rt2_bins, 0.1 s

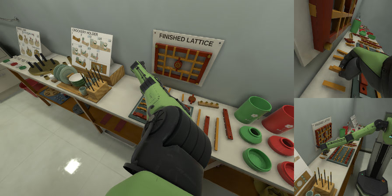R 315 -704 50, -3 -29 -96, -100 1 3, 7, tips 15 35 124, 24 56 126, 7 57 125, -10 37 62. Base. Head -65 48. Camera 83 -72 641, 28 -61 -74, -91 -42 0

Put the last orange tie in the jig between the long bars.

0 134 131 129 131 128 138 255 128 128 128 128 128 128 128 128 128 128 128 128 128 128 128 128 128
